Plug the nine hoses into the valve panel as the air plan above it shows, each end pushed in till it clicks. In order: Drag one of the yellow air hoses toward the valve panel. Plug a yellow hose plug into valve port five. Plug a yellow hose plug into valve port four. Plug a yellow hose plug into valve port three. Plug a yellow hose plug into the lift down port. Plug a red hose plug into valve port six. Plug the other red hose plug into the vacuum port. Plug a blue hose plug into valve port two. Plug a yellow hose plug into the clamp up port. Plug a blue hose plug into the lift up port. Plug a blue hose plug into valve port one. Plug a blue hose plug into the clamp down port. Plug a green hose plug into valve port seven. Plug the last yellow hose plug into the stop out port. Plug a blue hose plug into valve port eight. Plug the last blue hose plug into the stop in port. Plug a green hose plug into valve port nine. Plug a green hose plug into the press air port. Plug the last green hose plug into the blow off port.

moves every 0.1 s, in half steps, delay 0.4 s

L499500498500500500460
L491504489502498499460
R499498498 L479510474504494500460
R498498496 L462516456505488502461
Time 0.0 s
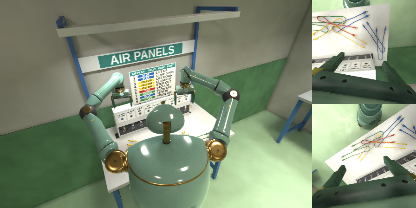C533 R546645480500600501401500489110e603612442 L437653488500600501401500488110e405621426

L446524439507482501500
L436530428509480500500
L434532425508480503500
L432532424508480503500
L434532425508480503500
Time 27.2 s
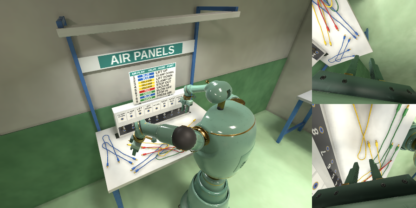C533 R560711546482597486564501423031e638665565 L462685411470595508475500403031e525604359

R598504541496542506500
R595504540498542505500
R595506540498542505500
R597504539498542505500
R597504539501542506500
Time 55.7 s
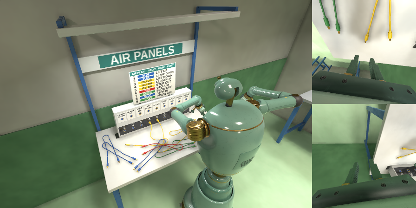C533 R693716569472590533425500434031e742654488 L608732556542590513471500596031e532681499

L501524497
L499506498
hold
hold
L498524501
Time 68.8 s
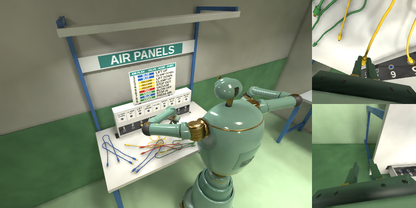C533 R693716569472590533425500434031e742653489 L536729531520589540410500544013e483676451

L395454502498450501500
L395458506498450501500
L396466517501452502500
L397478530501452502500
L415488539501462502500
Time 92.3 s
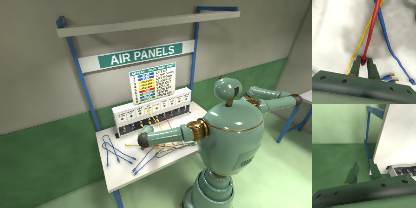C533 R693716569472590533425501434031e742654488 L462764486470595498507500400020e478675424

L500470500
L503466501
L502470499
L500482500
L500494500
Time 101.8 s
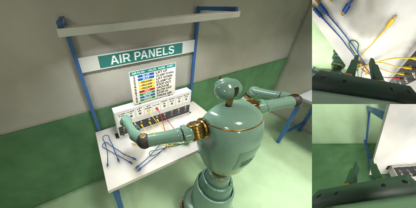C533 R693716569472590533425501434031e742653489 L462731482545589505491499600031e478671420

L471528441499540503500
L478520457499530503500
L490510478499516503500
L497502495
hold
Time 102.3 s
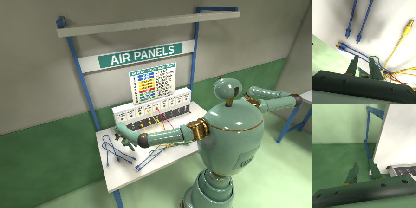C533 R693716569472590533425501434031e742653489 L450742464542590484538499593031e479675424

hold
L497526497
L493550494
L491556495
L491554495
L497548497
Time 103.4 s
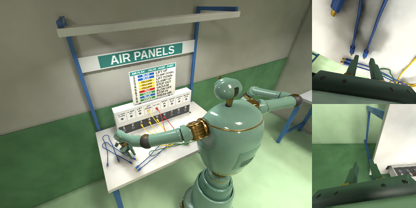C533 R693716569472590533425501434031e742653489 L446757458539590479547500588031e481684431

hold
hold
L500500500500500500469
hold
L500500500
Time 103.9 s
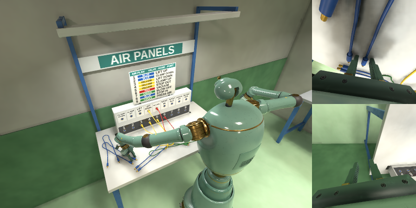C533 R693716569472590533425501434031e742653489 L446765458539590480546500589031e482687434

hold
L500484500500498500500
L503452501500494500500
L507428501500480500500
L512424503502460499500
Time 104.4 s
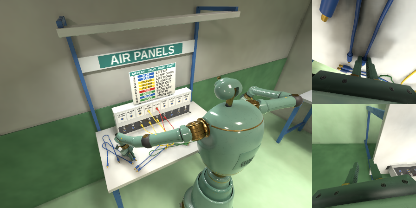C533 R693716569472590533425501434031e742653489 L446765458539590480546500589014e482687434

L515432509501446497500
L515442513500442496500
L512454521499442498500
L508464532499442498500
L505472540501442497500
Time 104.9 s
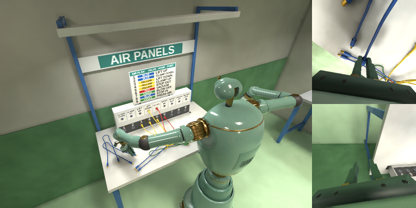C533 R693716569472590533425501434031e742653489 L447752459540590487531500595013e480680424

L500480544502444499500
L497488550500444500500
L495492555500444500500e500490496
L494494558500444500500e499490498
L494494558500444500500
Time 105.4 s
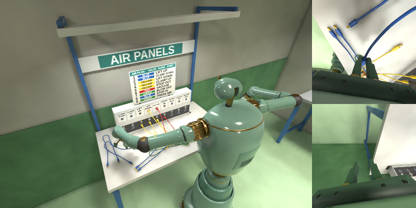C533 R693716569472590533425501434031e742653489 L450739468542590513471500596014e479673414

L495496560500442500500
L493496561503442501500
L492496559501444502500
L492498559500444500500
L493498561501444502500
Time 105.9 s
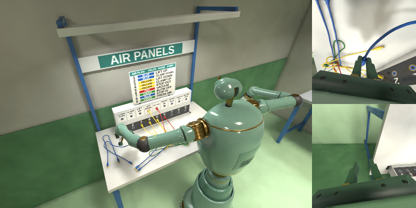C533 R693716569472590533425501434031e742654489 L449737483530590532426501567014e479671413

L495500560501444502500
L494502558500444500500
L494504558501444502500
L495506560499442503500
L496512559499444503500
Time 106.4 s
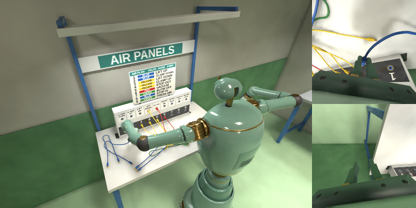C533 R693716569472590533425501434031e742654489 L447737500508590544402500518014e479671415

L492514559501456502500e500510557
L484516556501472502500
L485512540498486501500
L492506517
hold
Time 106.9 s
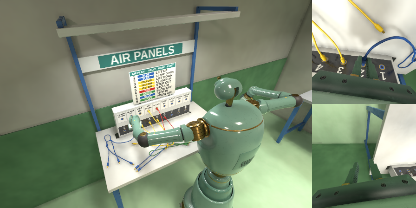C533 R693716569472590533425501434031e742654489 L445739517485589542406500466014e478675425

L501498497501500502500
hold
L500500500
hold
hold
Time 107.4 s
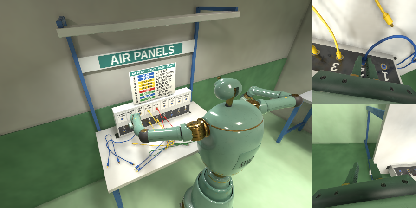C533 R693716569472590533425501434031e742654489 L443741524481589540410500457014e479677435

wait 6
L498514501
L495526504500498500500
L494526507
L493518508503498501500
L493508510
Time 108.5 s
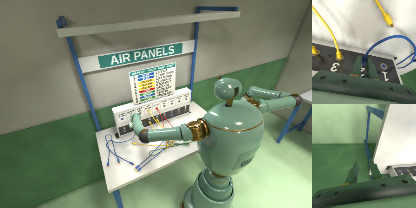C533 R693716569472590533425501434031e742654488 L443741524481589541410500457014e479677435

L493502510
L494500511
L494498516
L492498517
L492498517
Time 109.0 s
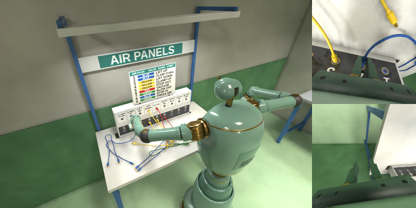C533 R693716569472590533425501434031e742654488 L441747526480589541410500456014e480680439

L490498518
L490498520
L490498518
hold
hold
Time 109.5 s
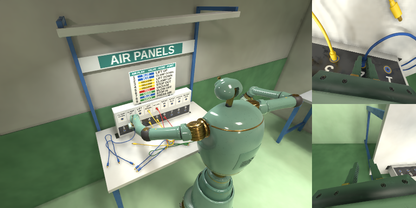C533 R693716569472590533425501434031e742654489 L440747529480589541410500456014e482681444

L497498503
L500498496
hold
L501498497
hold
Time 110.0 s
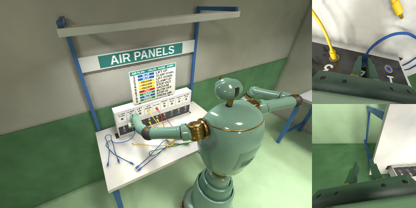C533 R693715569472590533425501434031e742654489 L440747530481590540410500456013e482681446

hold
L501498497500500500517
hold
hold
hold
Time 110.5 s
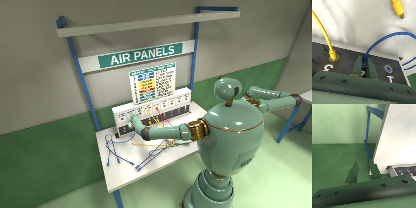C533 R693716569472590533425501434031e742654488 L440747530480589541410500456013e482681444

L504486494
L510462480
L515450466500492500500
L517454455500478500500
L516468453499470498500
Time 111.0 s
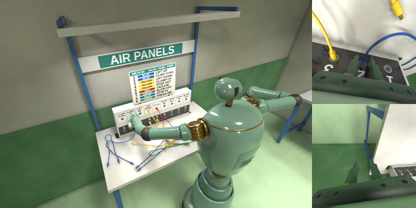C533 R693716569472590533425501434031e742654488 L440747530480589541410500456030e482681444

L514482458497466499500
L511492462497464499500
L508494461499466498500
L507494462499466498500
L502494462497466499500
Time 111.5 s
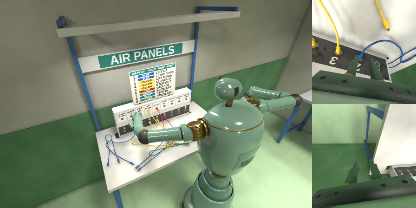C533 R693716569472590533425501434031e742654488 L443736520473589537419500441030e479674431

L498498466498466501500
L492506468500466500500
L493514470499466498500e499496503
L497522475499466498500
L500526480500468500500
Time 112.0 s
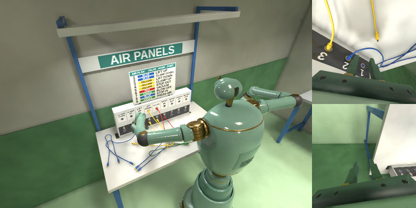C533 R693716569472590533425501434031e742654488 L445734509463589526443500418030e478672425

L502530479497468499500
L502526481497472499500
L502520486500478500500
L503514492500486500500
L503506497500494500500
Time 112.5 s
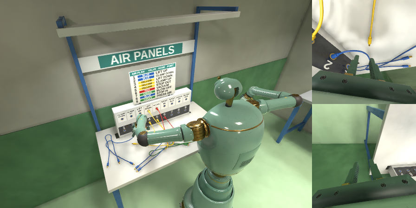C533 R693716569472590533425501434031e742654488 L444740502458590512472500404030e478672425

hold
hold
L496522500
L492548502500498500500
L492556502
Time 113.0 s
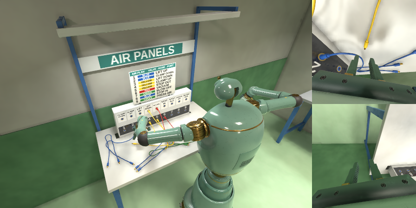C533 R693716569472590533425501434031e742654488 L444744500457590506487500401030e478674427

L496552500500498500500
L497546499
L497540499
L500536500
L500528500
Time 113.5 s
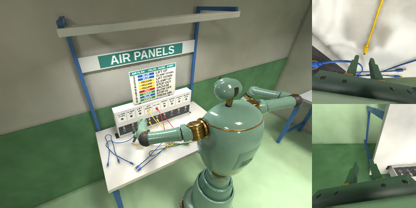C533 R693716569472590533425501434031e742654488 L443754500457590505488500401030e479678430

L502516499
hold
hold
L500502500500500500470
hold
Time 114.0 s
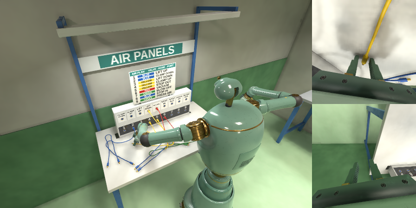C533 R693716569472590533425501434031e742654488 L442764500457590505489500401030e481683433

hold
hold
L501496497
L501470497499502498500
L500438500500506500500
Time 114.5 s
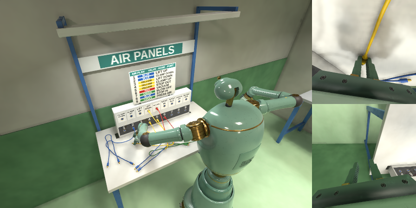C533 R693716569472590533425500434031e742654488 L443764500456590505489500401013e481683433

L502420499500518500500
L504414500499528498500e490456465
L505414502499534498500
L506420504499536498500
L506422504499536498500
L505424506499536498500
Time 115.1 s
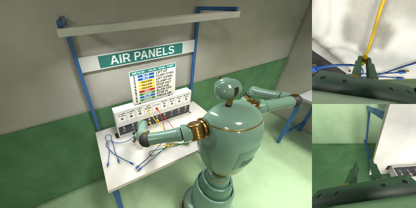C533 R693716569472590533425501434031e742654489 L443753500457590508482500402013e479678428

L507424510499538498500
L509424514499538498500
L510426517499536498500
L510428522499536498500
L507436530499536498500
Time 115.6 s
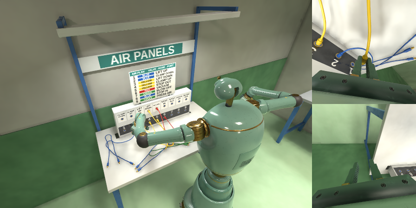C533 R693716569472590533425501434031e742653489 L444730501463590521450500413013e478669419

L505448540499536498500
L496468553499536498500
L485484564500532500500
L480494562501522502500
L479496554501510502500e503498558
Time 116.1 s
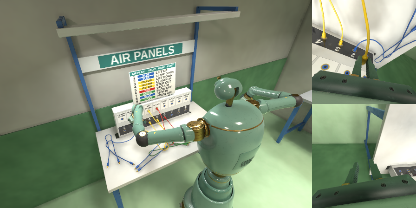C533 R693716569472590533425501434031e742653489 L447710507473591532423500436013e478664418

L487498530
hold
hold
L499500498500500500500
hold
